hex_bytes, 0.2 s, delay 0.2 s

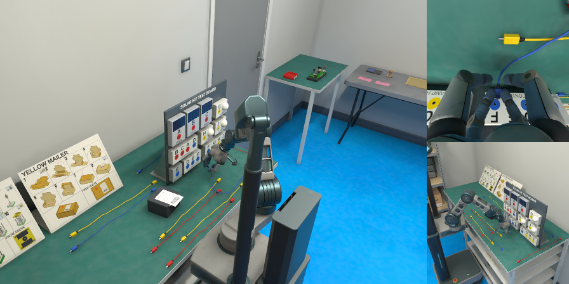R 26 1150 1584, -44 87 24, -88 -36 -31, 28, tips 0 -28 157, 28 0 157, 0 19 159, -18 0 159. Base. Camera 1214, 2 53 85, 100 -4 0

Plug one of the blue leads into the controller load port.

7ED80D8178067F8812EA4800800800800800800800800800800800800800800800
